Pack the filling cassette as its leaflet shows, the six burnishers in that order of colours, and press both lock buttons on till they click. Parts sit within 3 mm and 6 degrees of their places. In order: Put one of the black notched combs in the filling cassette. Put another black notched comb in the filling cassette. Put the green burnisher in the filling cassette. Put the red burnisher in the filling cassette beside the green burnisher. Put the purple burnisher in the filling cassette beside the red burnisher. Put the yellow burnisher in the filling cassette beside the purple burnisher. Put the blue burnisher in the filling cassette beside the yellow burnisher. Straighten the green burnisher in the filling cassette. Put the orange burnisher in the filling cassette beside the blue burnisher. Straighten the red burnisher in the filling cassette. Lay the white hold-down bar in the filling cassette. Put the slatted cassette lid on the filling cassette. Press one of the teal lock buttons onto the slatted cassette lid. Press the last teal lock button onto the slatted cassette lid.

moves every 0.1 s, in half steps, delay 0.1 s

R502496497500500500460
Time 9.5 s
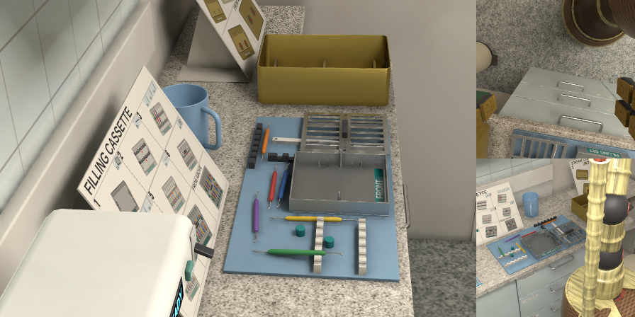C532 R632663614500600500513500401132e673518556

R492500497500500500460
R476506495500502500460
R449516493500504500500
R421526490500504500460
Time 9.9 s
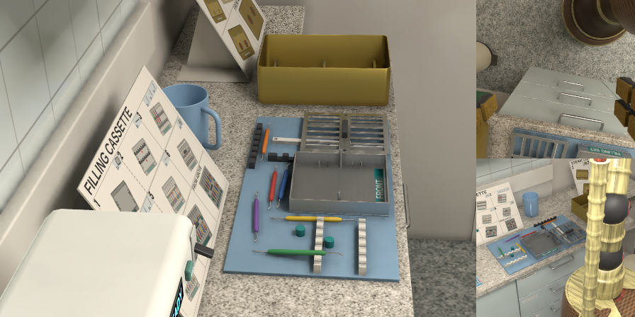C532 R626665613500600500511500401125e670519558

R405530488502504501460
R401532487500506503460
R402532486500506503460
R405532485500506503460
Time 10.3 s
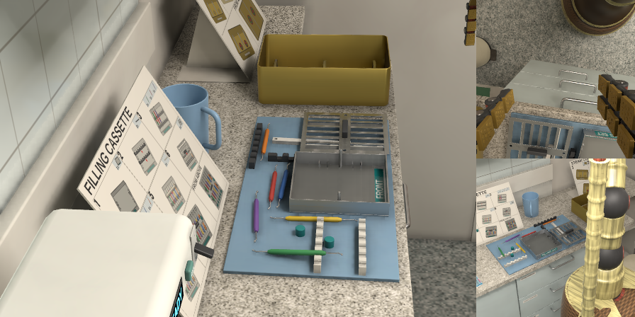C532 R608671612501600500508500400095e660523564

R402530486500506503460
R401530487499506504460
R401532487499506504460
R401532487500506503460
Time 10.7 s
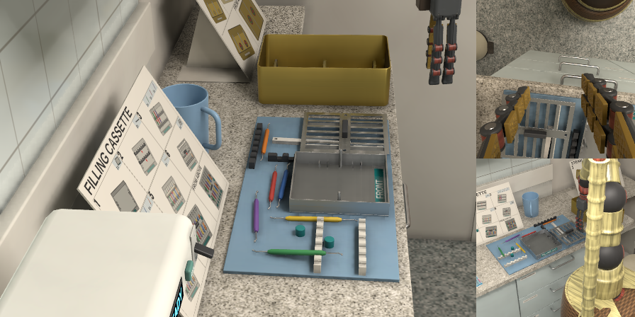C532 R586678609501600500503500400058e644530569

R399532486500506503467
R399532486500506503500
R402532486500506503500
R401530487500506503500
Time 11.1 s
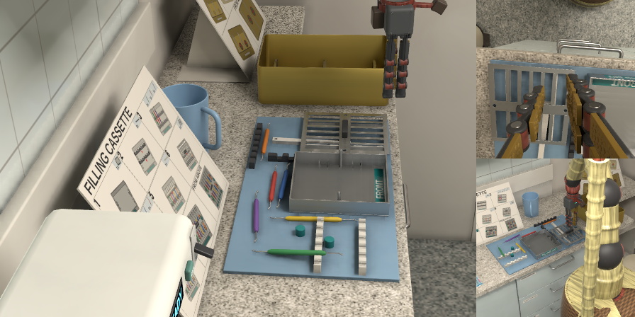C532 R565686607501600501499501400022e629539571

R401530487500506503500
R401530487500506503500
R401532487500506503500
R399532489500506503500
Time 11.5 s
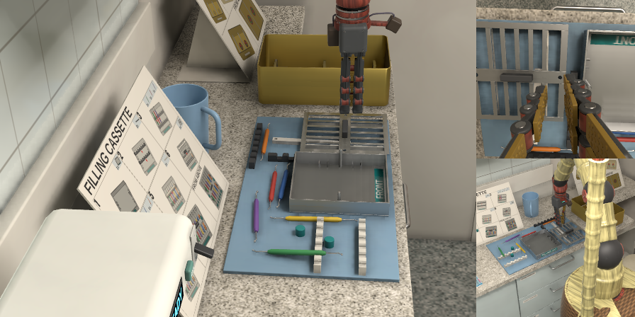C532 R543693605501600501494501400021e614551572

R401532487500506503500
R401530487500506503500
R408532488500506503500
R418534490500506503500
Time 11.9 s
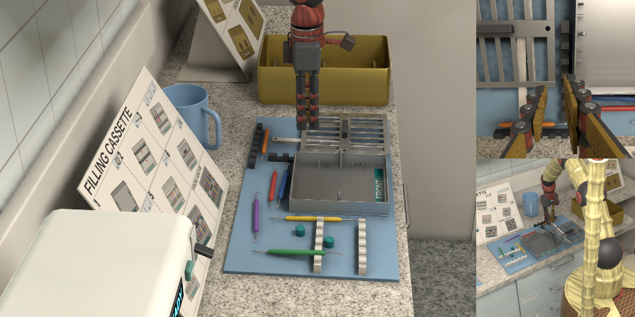C532 R522701603501600500490501401021e601565572

R444534492
R472526497
R494516498
hold
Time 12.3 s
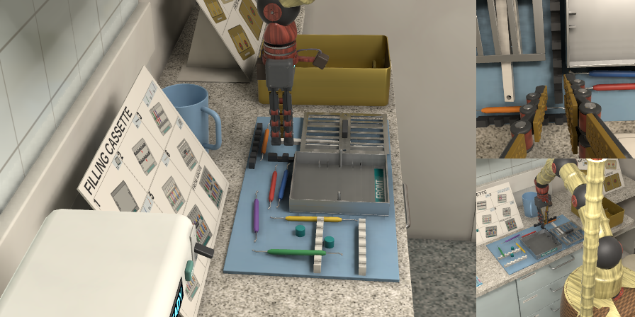C532 R511708601501600500488500401021e593578572

hold
hold
hold
hold
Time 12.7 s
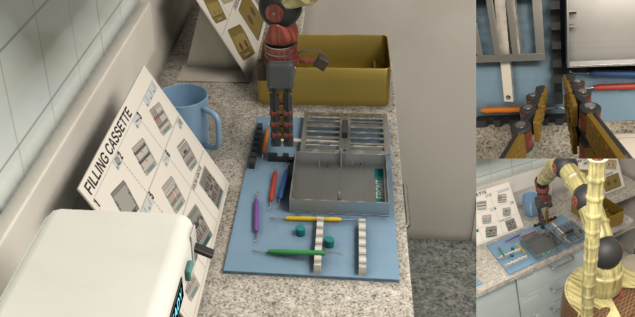C532 R511708601500600500488500401021e593578572

hold
R504492498
hold
hold
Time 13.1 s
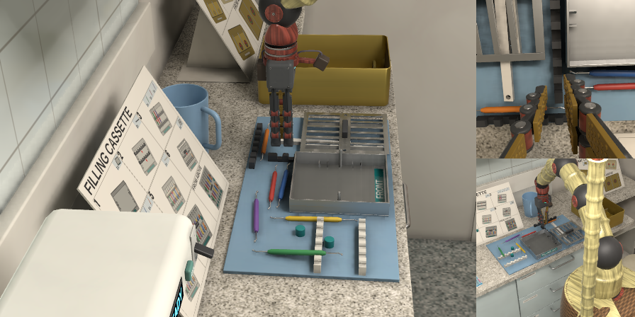C532 R511708601500600501488501401021e593578572

R504496498
hold
R504498498
R505510496
R507522493
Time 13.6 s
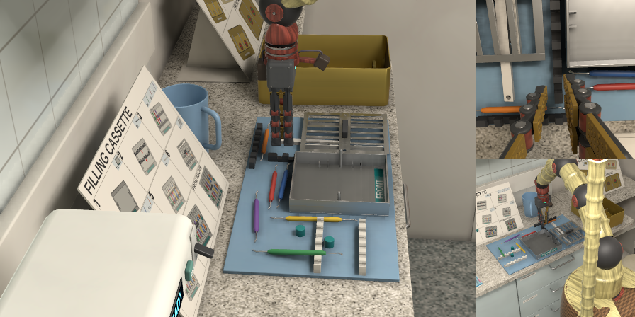C532 R511708601500600500488500401021e593578572

R507532493
R504532495
R502526497499502502500
R504518498499502502486
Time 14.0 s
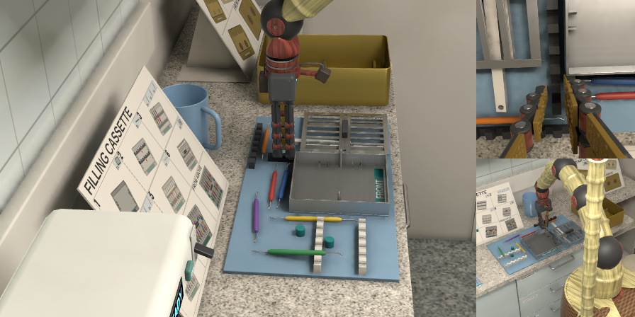C532 R512716600500600500487500401021e591582572

R504506498500500500500
hold
R501494498
hold
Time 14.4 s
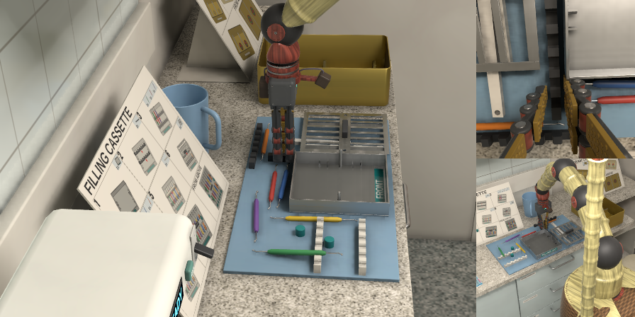C532 R512717600500600500487500401021e591583572

hold
hold
hold
R501494498
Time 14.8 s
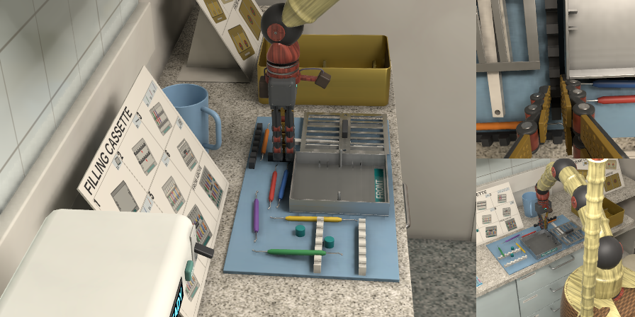C532 R512717601500600500487500401012e591583572

R501484498
R504470498
R504448498
R505436496500502500500
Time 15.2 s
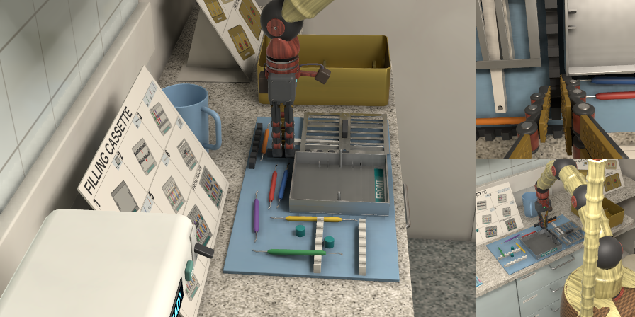C532 R512714601500600500487500401011e591582572

R510440493500512500500
R519458484500526500500
R527476480500544500500
R528484478500558500500
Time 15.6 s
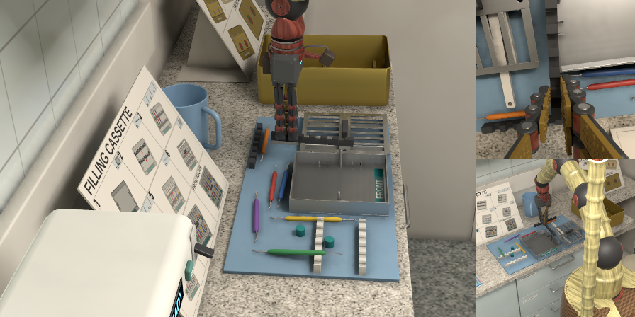C532 R514704599499600500474500403011e595573570

R528490478498566499500
R529492477500566497500
R529494477501566498500
R529494477500568500500
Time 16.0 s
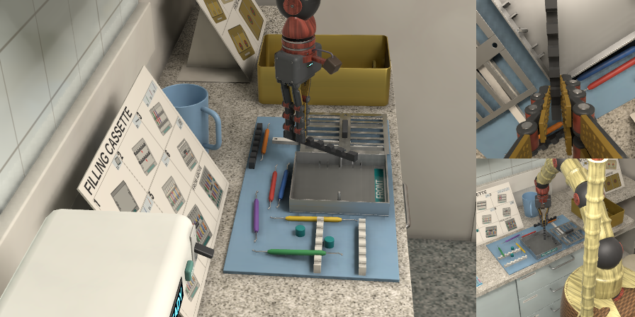C532 R520702594500600500429500430011e598567567

R531496478500568500500
R531498478500566500500
R531500478500566500500
R529502477500566500500
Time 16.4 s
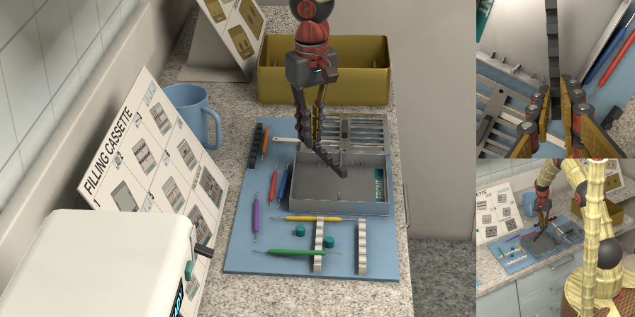C532 R526703590500600500406500466011e601564566

R527508480500566500500
R523514482500560500500
R517518487500538500500
R510520493
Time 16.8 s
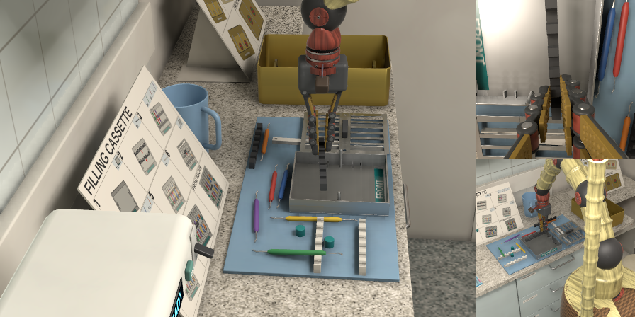C532 R530705586500600500401500510011e602562564

R505512496500502500500
hold
hold
hold
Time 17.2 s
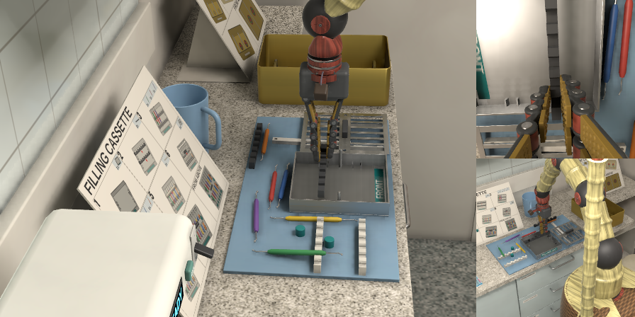C532 R531708585500600500401500513011e601563564

hold
hold
R501498498497502500500
R501498496493502503500
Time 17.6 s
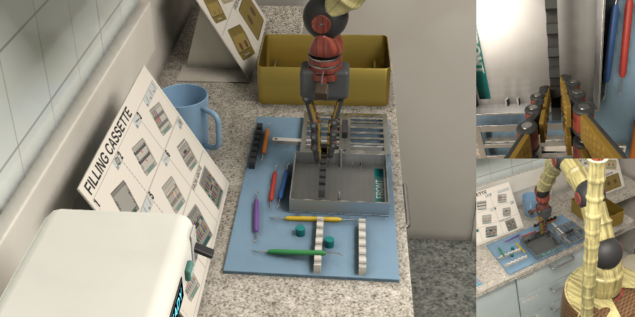C532 R531708585500600500401500513011e601564564

R501502496493500503500
R502504497
R504504501
R505502504
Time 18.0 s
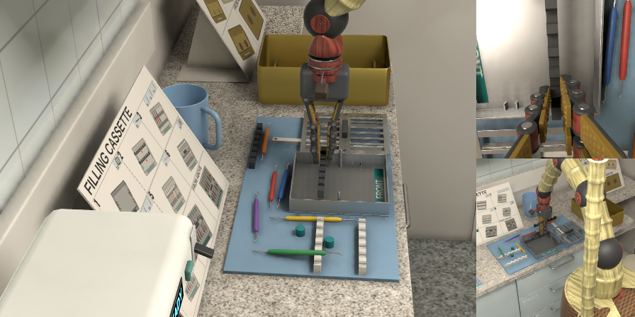C532 R531710585499600497401500513011e601564565

R504502505
R503504502
R503506500
R503506500503500500500
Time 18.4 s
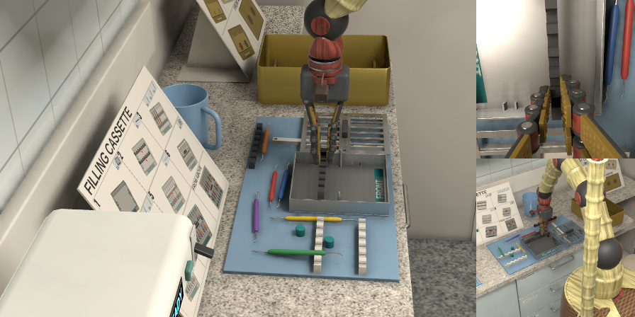C532 R531711586499600496401500513011e601565566

R502506497506500499500
R502506497506500499500
R502506497504500501500
R501502498
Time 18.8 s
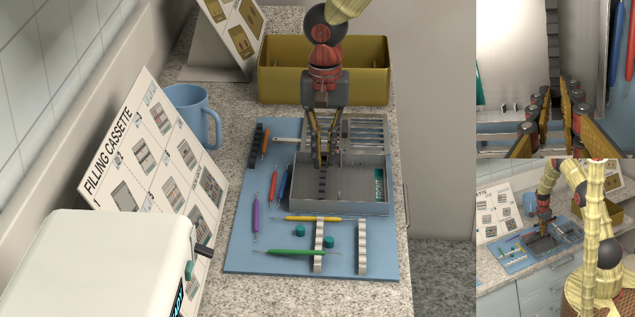C532 R531713585500600499401500513011e600566565

R501502498
R502504497
R504506498
R503506500
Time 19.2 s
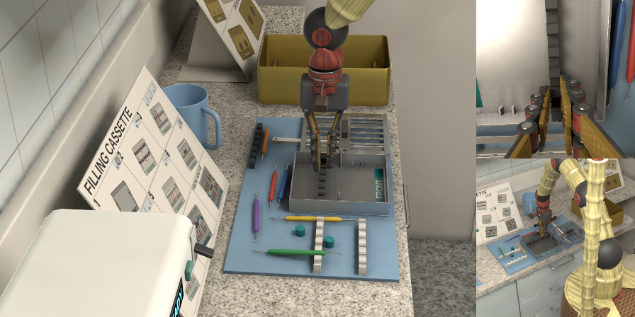C532 R531715585499600500401499513011e599567565

R503506500
R502504497
R502502497
hold
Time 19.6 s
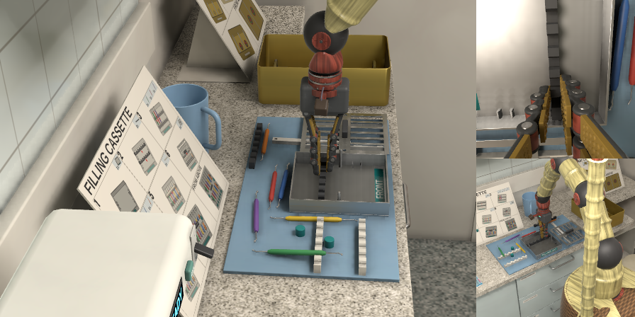C532 R531716585499600500401499513011e599569565

hold
hold
R503496500501500498510
R503496500501500498505
hold
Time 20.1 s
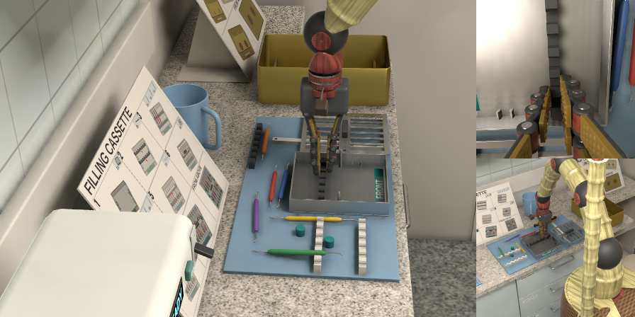C532 R531716585500600499401500513011e598569565

hold
hold
hold
R502482497
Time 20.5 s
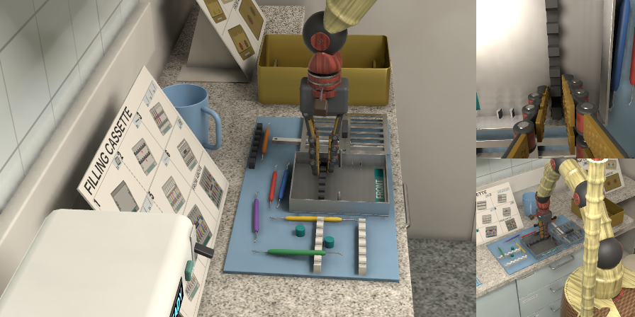C532 R531716586500600500401500513017e598569565

R502456497
R485438507502500501504
R458438521
R431456534
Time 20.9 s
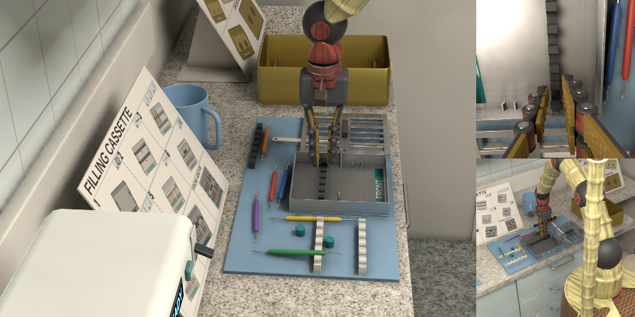C532 R530709586500600500401500513017e600565564

R415480542498500499500
R408496545
R408498545
R416498541
